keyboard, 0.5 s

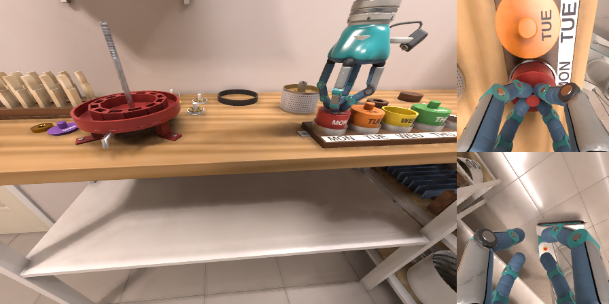R 633 68 -186, 0 100 1, -96 0 -29, 30, tips 0 -22 123, 22 0 123, 0 21 123, -22 0 123. L 219 106 323, 0 100 -1, 72 -1 -69, 10, tips 0 10 122, 10 0 122, 0 -13 122, -13 0 123. Base. Head 24 34. Camera 172, 0 56 83, 100 0 0

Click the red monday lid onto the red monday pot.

L> a1 r8 z16 thumb 0 19 6 index 24 0 8 middle 0 -23 8 ring -24 0 8
